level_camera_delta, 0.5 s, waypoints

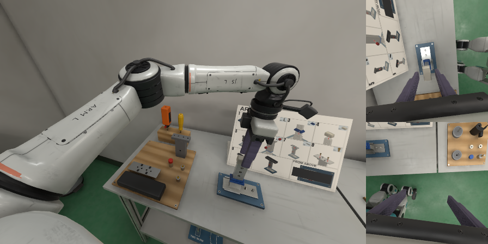R 461 227 -37, 0 100 0, 87 0 -49, 128. L 212 321 289, 0 100 0, -32 0 -95, 49. Base. Head 30 32. Camera 498, 0 53 85, 100 0 0

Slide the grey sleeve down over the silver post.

R500500499 L445473542500501500500 E499500
